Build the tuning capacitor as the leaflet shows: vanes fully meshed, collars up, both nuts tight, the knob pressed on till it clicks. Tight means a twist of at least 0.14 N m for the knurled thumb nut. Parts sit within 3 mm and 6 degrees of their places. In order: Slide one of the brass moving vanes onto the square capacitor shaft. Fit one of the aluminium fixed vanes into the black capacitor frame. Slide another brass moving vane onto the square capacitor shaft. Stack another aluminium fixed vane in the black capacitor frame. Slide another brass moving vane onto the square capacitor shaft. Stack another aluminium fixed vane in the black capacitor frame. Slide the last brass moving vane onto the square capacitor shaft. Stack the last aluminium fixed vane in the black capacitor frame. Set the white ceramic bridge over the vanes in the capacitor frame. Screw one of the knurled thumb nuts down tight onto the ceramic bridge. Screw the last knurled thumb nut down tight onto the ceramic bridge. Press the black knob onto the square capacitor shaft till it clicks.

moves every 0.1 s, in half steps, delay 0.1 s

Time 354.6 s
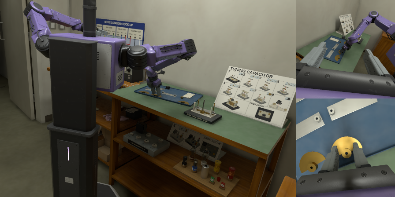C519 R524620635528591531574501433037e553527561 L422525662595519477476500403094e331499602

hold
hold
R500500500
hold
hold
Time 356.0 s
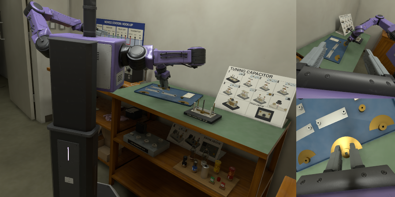C519 R537600619528591532573501432023e561535529 L423525662595519476476500403094e331499602

R578462408498504500500
R581466404
R581472404498504498500
R583476402498504498500
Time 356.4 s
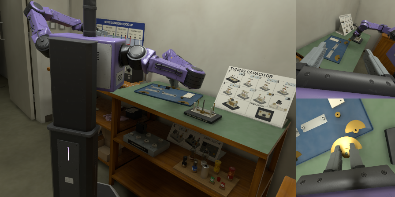C519 R552593603528591531572502431023e555556505 L423525662595519476476500403094e331499602

R585478404498506498500e434558423
R585482402e433558437
R583488404e435550447
R585492402498504498500e440544459
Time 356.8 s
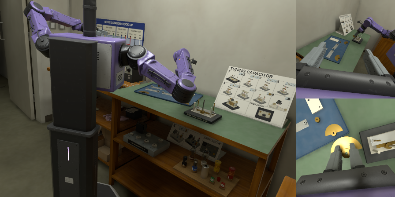C519 R567589585529591531570501429023e543568490 L423525662595519476476500403094e331499602

R585496402
R581504404500506500500
R576512412
R557520435
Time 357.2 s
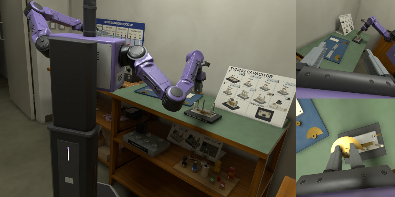C519 R582588567530591530569501428023e532574483 L423525662595519476476500403094e331499602

R536524460498502498500
R517518481
hold
hold
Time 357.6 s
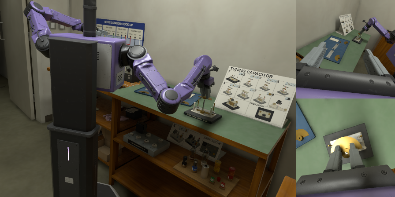C519 R590592558530591529568501427023e528576480 L423525662595519476476500403094e331499602

hold
hold
hold
R500502502
R498504502
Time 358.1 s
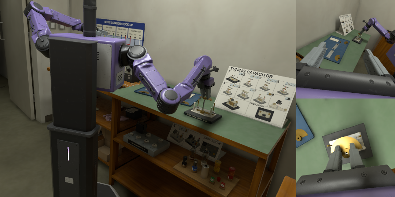C519 R590592557531591529568500427023e527576480 L423525662595519477476500403094e331499602

R498508500
R498512500
R500514500
R500512500
